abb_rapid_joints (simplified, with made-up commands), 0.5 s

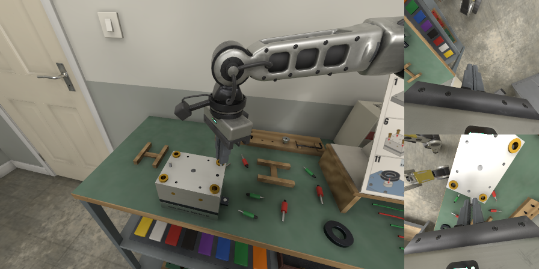R joints 119 48 -110 119 -72 83 -27, 372 -176 168, 0 -1 -100, 100 6 0, 7. L joints 132 66 -112 123 113 -95 67, 334 260 224, 0 0 -100, -19 98 0, 0. Torso joints 395. Base. Head -21 36. Camera 122 -31 443, 75 -29 -59, -35 -94 0
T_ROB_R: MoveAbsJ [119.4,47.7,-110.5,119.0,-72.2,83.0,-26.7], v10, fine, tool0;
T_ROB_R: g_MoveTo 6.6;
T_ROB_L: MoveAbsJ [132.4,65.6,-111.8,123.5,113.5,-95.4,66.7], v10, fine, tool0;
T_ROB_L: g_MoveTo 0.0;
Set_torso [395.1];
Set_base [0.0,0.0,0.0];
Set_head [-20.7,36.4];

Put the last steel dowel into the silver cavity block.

T_ROB_R: MoveAbsJ [116.3,46.1,-110.6,120.2,-74.6,80.5,-30.9], v50, fine, tool0;
T_ROB_R: g_MoveTo 0.0;
T_ROB_L: g_MoveTo 5.0;
Set_base [0.0,-0.1,0.0];
